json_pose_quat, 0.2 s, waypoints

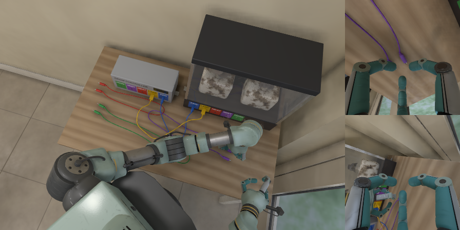R 516 -200 128, 87 14 -47, -46 -7 -88, 28, tips 0 -22 132, 20 11 132, -19 11 133. L 556 -32 55, 0 0 -100, 95 30 0, 30, tips 0 23 133, 20 -12 133, -20 -12 133. Base. Camera 161 -9 1101, 28 24 -93, 72 -69 4
{"right": {"position": [0.516, -0.200, 0.128], "rotation": [0.394, -0.651, 0.556, -0.334], "gripper": 0.028, "thumb": [0.000, -0.022, 0.132], "index": [0.020, 0.011, 0.132], "middle": [-0.019, 0.011, 0.133]}, "left": {"position": [0.556, -0.032, 0.055], "rotation": [0.000, -0.593, -0.806, -0.002], "gripper": 0.030, "thumb": [0.000, 0.023, 0.133], "index": [0.020, -0.012, 0.133], "middle": [-0.020, -0.012, 0.133]}, "base": [0.000, 0.000, 0.000]}

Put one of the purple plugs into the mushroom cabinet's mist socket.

{"right": {"position": [0.516, -0.199, 0.128], "index": [0.019, 0.011, 0.132], "middle": [-0.019, 0.012, 0.132]}, "left": {"position": [0.557, -0.032, 0.055], "rotation": [-0.005, -0.589, -0.808, -0.008], "gripper": 0.031, "thumb": [0.000, 0.023, 0.134], "index": [0.021, -0.011, 0.133]}}
